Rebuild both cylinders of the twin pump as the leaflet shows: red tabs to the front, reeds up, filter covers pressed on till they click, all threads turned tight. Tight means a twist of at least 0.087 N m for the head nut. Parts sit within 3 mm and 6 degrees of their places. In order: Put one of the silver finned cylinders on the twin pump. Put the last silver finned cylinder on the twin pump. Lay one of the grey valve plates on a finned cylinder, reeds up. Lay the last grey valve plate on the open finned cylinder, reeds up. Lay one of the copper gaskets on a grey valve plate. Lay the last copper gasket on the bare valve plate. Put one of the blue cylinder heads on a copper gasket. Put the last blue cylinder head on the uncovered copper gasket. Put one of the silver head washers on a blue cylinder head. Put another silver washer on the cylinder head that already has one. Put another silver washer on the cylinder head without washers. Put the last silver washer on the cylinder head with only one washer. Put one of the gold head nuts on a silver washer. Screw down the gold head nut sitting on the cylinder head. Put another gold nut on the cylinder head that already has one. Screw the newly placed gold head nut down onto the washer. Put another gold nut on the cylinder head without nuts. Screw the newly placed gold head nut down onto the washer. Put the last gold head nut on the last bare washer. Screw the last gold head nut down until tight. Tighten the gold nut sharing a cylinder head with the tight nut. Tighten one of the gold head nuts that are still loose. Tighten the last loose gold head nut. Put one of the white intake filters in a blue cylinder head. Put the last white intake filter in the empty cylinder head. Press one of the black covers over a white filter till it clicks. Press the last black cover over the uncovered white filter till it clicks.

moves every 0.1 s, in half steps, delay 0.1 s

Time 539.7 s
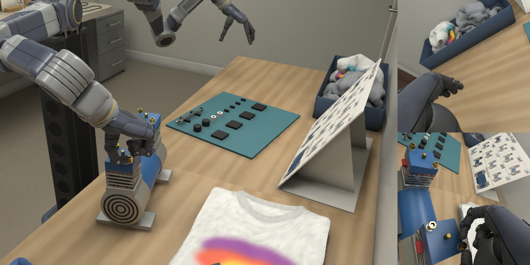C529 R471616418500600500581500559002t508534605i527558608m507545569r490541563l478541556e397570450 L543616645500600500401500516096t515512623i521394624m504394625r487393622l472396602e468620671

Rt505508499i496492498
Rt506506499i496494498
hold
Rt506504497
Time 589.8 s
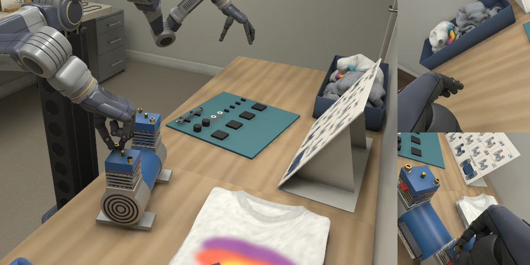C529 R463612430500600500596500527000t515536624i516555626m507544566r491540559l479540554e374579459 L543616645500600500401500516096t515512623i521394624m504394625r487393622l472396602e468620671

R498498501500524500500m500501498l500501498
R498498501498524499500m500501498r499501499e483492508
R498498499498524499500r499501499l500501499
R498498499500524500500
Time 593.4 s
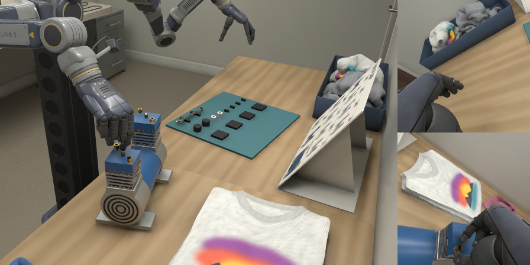C529 R463610431499600499584500446007t514531624i515563625m507543571r490541561l478540556e365568463 L543616645500600500401500516096t515512623i521394624m504394625r487393622l472396602e468620671

R510484525502468501500t501500500m500500502
R511490528502464499500m500500502r500500502
R511492528501462498500m500500502r500500502l500500502e507510496
R511494528500462500500r500500502
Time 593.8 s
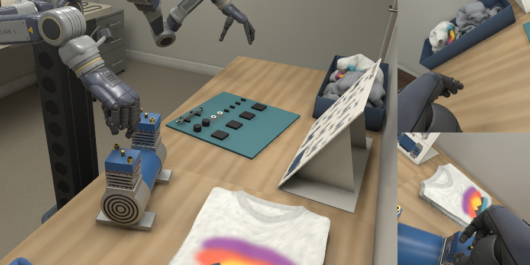C529 R465607436500600500595500468007t515531624i516563625m506543573r490541564l478540558e367570463 L543616645500600500401500516096t515512623i521394624m504394625r487393622l472396602e468620671

R511494528500464500500
R511494528500464500500r500499501
R511494528500464500500r500499501
R511494528500464500500
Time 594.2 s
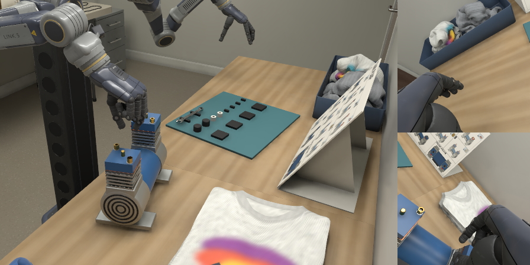C529 R468606442500600499600500495007t515531624i516562625m506543574r490541565l478540559e370573460 L543616645500600500401500516096t515512623i521394624m504394625r487393622l472396602e468620671

R511494528500464500500l501499500e522502487
R511494528500464500500e522500487
R511494528500464500500e526504486
R511494528502464501500e531504485
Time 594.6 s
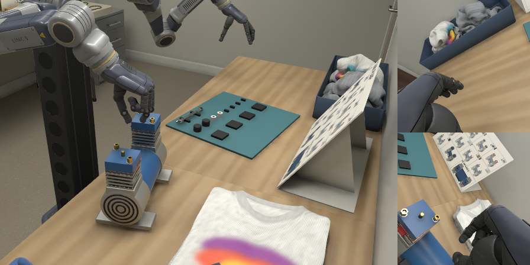C529 R471605448500600499597500523007t515531624i516562625m506543574r490540566l479539559e376574458 L543616645500600500401500516096t515512623i521394624m504394625r487393622l472396602e468620671

R511494528502464501500e531500485
R511494528500464500500
R511494528500464500500
R511494528500464500500
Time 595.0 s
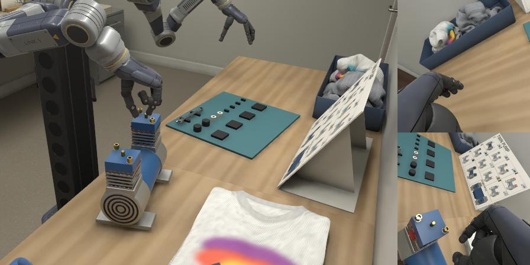C529 R474603453500600500587500549007t515531624i516562625m506543574r490540566l479539559e382574455 L543616645500600500401500516096t515512623i521394624m504394625r487393622l472396602e468620671

R511496528500464500500
R511496528500464500500
R510498525500466500500e536492489
R507506520500474500500
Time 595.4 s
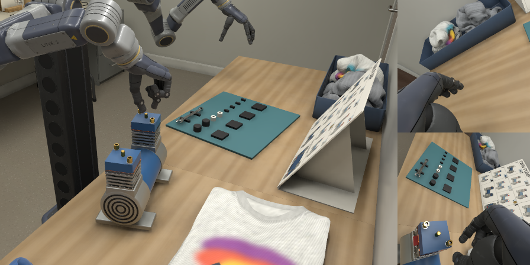C529 R477603460500600500568500573007t515531624i516562625m506543574r490540566l479539559e390574452 L543616645500600500401500516096t515512623i521394624m504394625r487393622l472396602e468620671

R505512514500484500500
R500508508500492500500
hold
hold
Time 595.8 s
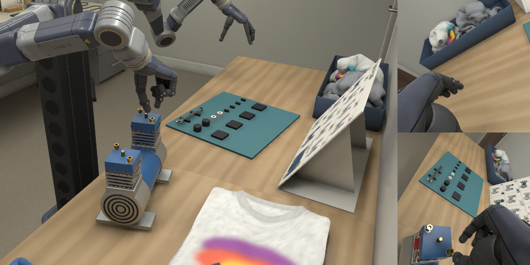C529 R478604462500600499562500578007t515531624i516562625m506543574r490540566l479539559e392575452 L543616645500600500401500516096t515512623i521394624m504394625r487393622l472396602e468620671

hold
R500506500502506501500
R500514500502512501500
R498522499500514500500
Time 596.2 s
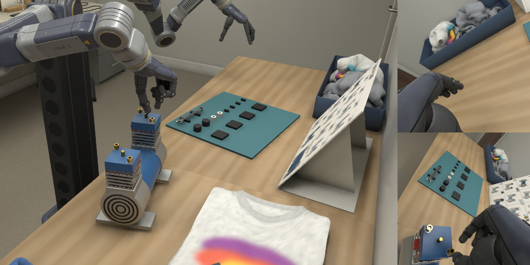C529 R478606462500600500566500575007t515531624i516562625m506543574r490540566l479539559e391576452 L543616645500600500401500516096t515512623i521394624m504394625r487393622l472396602e468620671

R498524499500512500500
R496524501500508500500
R498524501
R498514501
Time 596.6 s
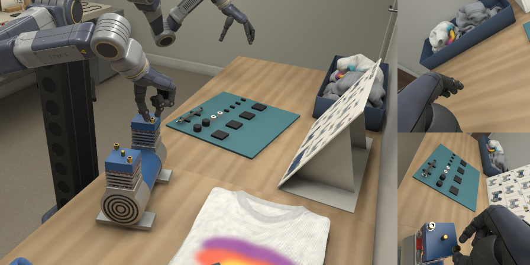C529 R478612462500600500570500571007t515531624i516562625m506543574r490540566l479539559e389579453 L543616645500600500401500516096t515512623i521394624m504394625r487393622l472396602e468620671

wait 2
Rt500503500i500497500
Ri500496500
R500500500t500504500i500496500
Rt500503500i500496500
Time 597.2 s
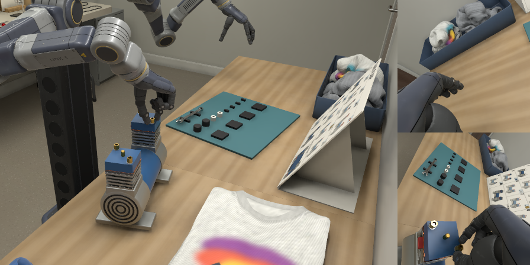C529 R478612462500600500570500571003t515534624i516560625m506543574r490540566l479539559e389580453 L543616645500600500401500516096t515512623i521394624m504394625r487393622l472396602e468620671

Rt500503500i500496500
Rt500498500i501495500
R498500501t500502499i500498499
Rt501507498i501493497m500500498r500500499l500501499
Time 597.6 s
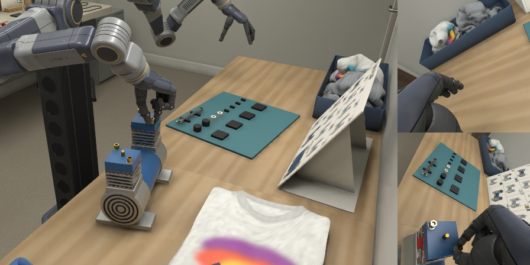C529 R478612462500600500570500571001t515534624i516557626m506543574r490540566l479539559e389580453 L543616645500600500401500516096t515512623i521394624m504394625r487393622l472396602e468620671

Rt501512496i502489495m500500497r500500497l500500497
Rt501512496i502488495m500500497l501500497
Rm500500497r500500497l501500497
Rm500500497r500500497l501501497
Rt501511497m500500497r500500497
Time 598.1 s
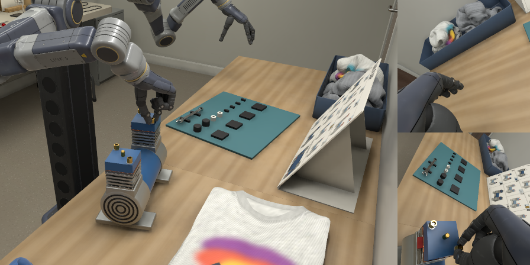C529 R478612462500600500570500571000t515536624i516556625m506544571r490540562l479539556e389580453 L543616645500600500401500516096t515512623i521394624m504394625r487393622l472396602e468620671

Ri502489496m500500497r500500497l500500498
Rm500500497r500500497l500500498
R498498501500504500500t501514495i502486495m500500497
R498498501500520500500t503523490i505477489m500500497r500501498l500501499e482492504
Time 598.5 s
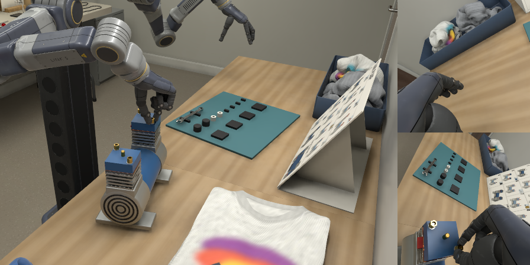C529 R478612462500600500571500571000t515536624i516556625m506544567r490540559l479540553e389580453 L543616645500600500401500516096t515512623i521394624m504394625r487393622l472396602e468620671

R498498501500536500500t503526488i505474487m500500497l500501499
R498498501500544500500m500501498
R498498499498546499500m500501498r499501499l500501499
R498498499498546499500t506525489e470492511
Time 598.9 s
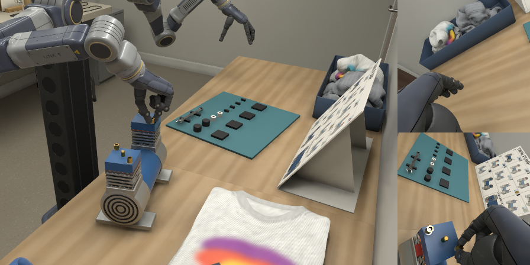C529 R478612462499600501587500549000t513537623i517555625m506544564r491541557l479541552e382579455 L543616645500600500401500516096t515512623i521394624m504394625r487393622l472396602e468620671

R500498500501546498500r499501499
R500498500501546498500e471478509
R498498499500546500500
R498498499500546500500t509526489i504476488r500502499
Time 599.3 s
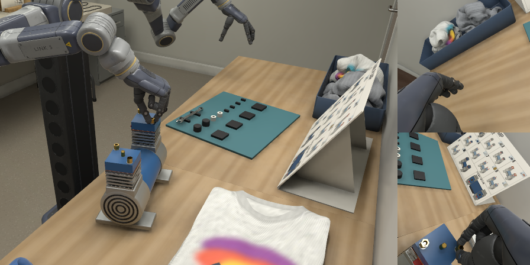C529 R478612462500600501599500512000t511537623i517555625m506545563r490542557l478542551e376575457 L543616645500600500401500516096t515512623i521394624m504394625r487393622l472396602e468620671

R498498499498542499500
R498498499498526499500
R498498499500510500500
hold
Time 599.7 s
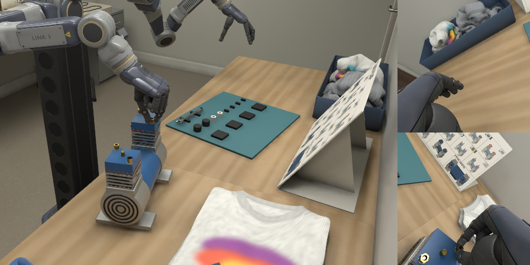C529 R478612462500600500600500492000t512537623i517555625m506545563r490543556l478542551e375572458 L543616645500600500401500516096t515512623i521394624m504394625r487393622l472396602e468620671

Rt510527488
R498498499500504500500
R498498499500520500500
R498498501500536500500
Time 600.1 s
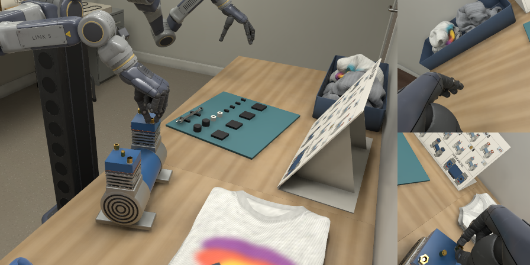C529 R478612461500600500599500488000t513537624i517555625m506545563r490543556l478542551e375571458 L543616645500600500401500516096t515512623i521394624m504394625r487393622l472396602e468620671

R498498501500544500500
R498498499500546500500e515470490
R498498501500546500500
R499498502498546499500
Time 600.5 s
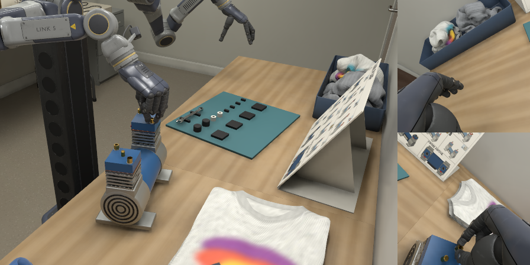C529 R478612461500600501590500457000t513537624i517555625m506545563r490543556l478542551e377566456 L543616645500600500401500516096t515512623i521394624m504394625r487393622l472396602e468620671

R498498499500546500500t510527488i504477489
R498498499500546500500
R499498502500546500500
R499498502500544500500e550482484
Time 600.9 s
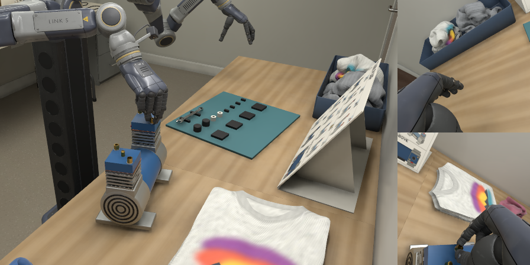C529 R478612461500600500567500426000t513537624i517555625m506545563r490543556l478542551e386564453 L543616645500600500401500516096t515512623i521394624m504394625r487393622l472396602e468620671

R499498502500528500500
Rt512527488
hold
hold
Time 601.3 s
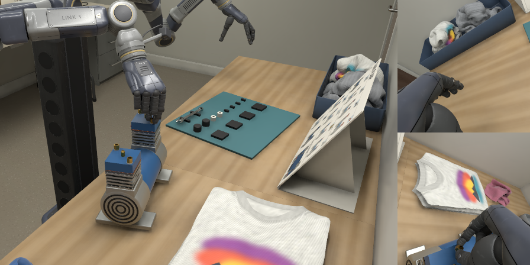C529 R478612461500600500558500418000t512537623i517555625m506545563r490543556l478542551e389562452 L543616645500600500401500516096t515512623i521394624m504394625r487393622l472396602e467619671

Rt507514495i501488495
Rt499500500i500499500
Rt500499500i500501500
Rt500498500i500503500
Rt502497500i500504500
Ri500503500
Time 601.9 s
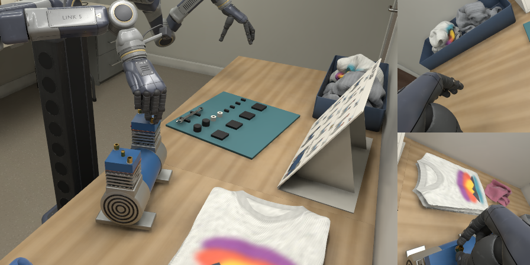C529 R478612462500600500558500418003t511534624i517557625m506545563r490543556l478542551e390562452 L543616645500600500401500516096t515512623i521394624m504394625r487393622l472396602e467619671

hold
Rt501499500i499501500m500500502r500499502l500499502
R498492501500496500500t502499500i499502500m500500504r500498506l500499503
R495476503500490500500i499502500m500499504r500499504l501497504
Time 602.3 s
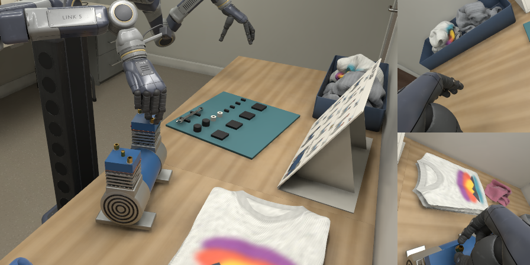C529 R478612462500600500558500419006t513532624i517560625m506545564r490542557l478541552e389562452 L543616645500600500401500516096t515512623i521394624m504394625r487393622l472396602e467619671

R495472505500480500500m500499507r500497504l501499505
R494480507500470500500i499501500m500500505r500498504l500500503
R492488508500464500500t501500500m500501504l500500503
R492492508500464500500m500500502e459506514
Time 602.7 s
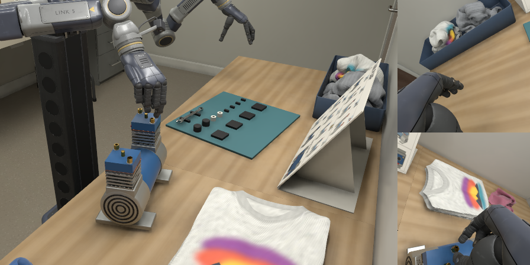C529 R477607463500600500571500430007t514531624i516562625m507544571r490539563l478540557e383562454 L543616645500600500401500516096t515512623i521394624m504394625r487393622l472396602e467619671

R492496508500464500500t501500501m500500502r500500502
R494494509500462500500l501500501
R494494509500462500500m500500502r500501501
R492496508500462500500r500501501
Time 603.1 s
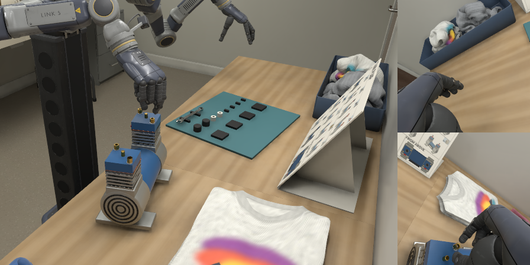C529 R476606464500600500588500453007t515531625i515563625m507544573r490539565l479539559e376565457 L543616645500600500401500516096t515512623i521394624m504394625r487393622l472396602e468620672

R492496508500462500500e481516509
R492496508502462499500e483514510
R492496508502464501500e490518506
R492496508500464500500e497522503
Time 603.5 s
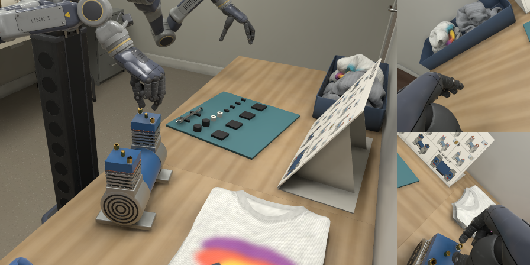C529 R475605466500600500598500480007t515531625i515563625m507544574r490540566l479539559e373569459 L543616645500600500401500516096t515512623i521394624m504394625r487393622l472396602e468620671

R494496509500462500500e502520501
R493496511500462500500e500518500
R491494510500462500500
R492494508500462500500
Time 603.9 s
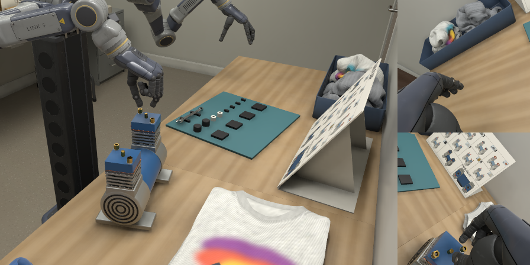C529 R474605468500600500600500508007t515531625i515563625m507544574r490540566l479539559e373573459 L543616645500600500401500516096t515512623i521394624m504394625r487393622l472396602e468619671

R492496508500462500500
R494496509500462500500
R494496509500462500500
R492496508500464500500e517502492
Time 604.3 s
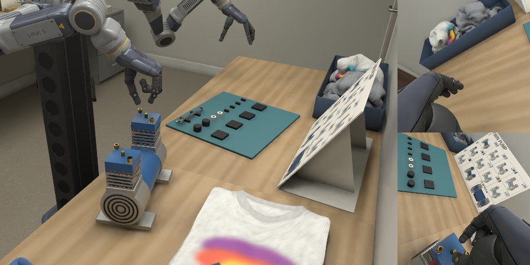C529 R472604470500600500592500540007t515531625i515563625m507544574r490540566l479539559e376577458 L543616645500600500401500516096t515512623i521394624m504394625r487393622l472396602e468620671

R492496508500464500500
R494494509500462500500
R494494509500462500500
R493496511500462500500
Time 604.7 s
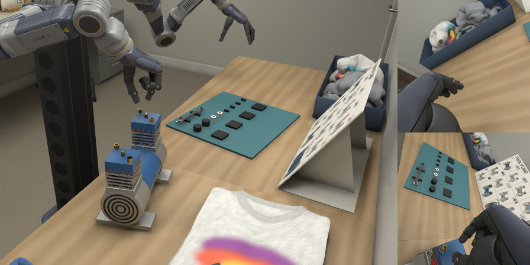C529 R471603471500600500579500561007t515531625i515563625m507544574r490540566l479539559e381578456 L543616645500600500401500516096t515512623i521394624m504394625r487393622l472396602e468620671

R491496510500464500500e527500491
R492498508500464500500e527496491
R494502507500468500500e523496492
R494510507499478502500
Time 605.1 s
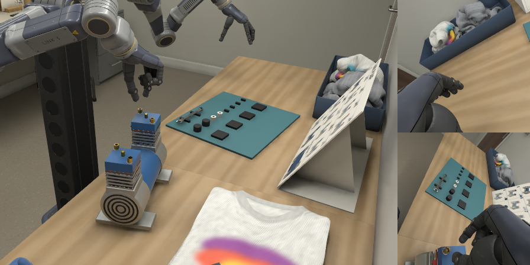C529 R470603473501600500559500581007t515531625i515563625m507544574r490540566l479539559e386578454 L543616645500600500401500516096t515512623i521394624m504394625r487393622l472396602e468620671

R497512505499486502500
R498506501
hold
hold
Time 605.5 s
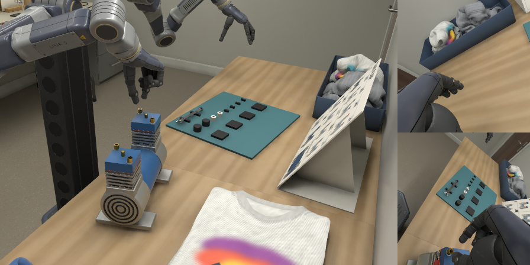C529 R469604474500600500552500586007t515531625i515563625m507544574r490540566l479539559e387579453 L543616645500600500401500516096t515512623i521394624m504394625r487393622l472396602e468620671

hold
R498504501500508500500
R498508501500514500500
R498510501501516498500
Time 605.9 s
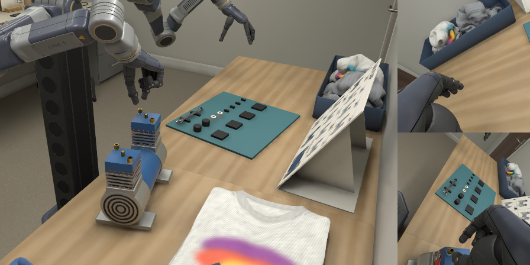C529 R469606474500600500557500582007t515531625i515563625m507544574r490540566l479539559e386579454 L543616645500600500401500516096t515512623i521394624m504394625r487393622l472396602e468620671

R498512499501516498500
R498514499500516500500
R499516502500516500500
R499522502500510500500
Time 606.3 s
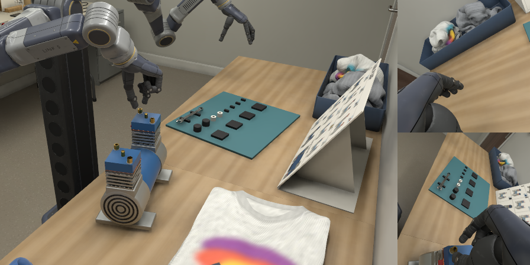C529 R469609474500600500566500575007t515531625i515563625m507544574r490540566l479539559e383582456 L543616645500600500401500516096t515512623i521394624m504394625r487393622l472396602e468620671

R498526501500504500500e490510506
R498516499
hold
R498500501
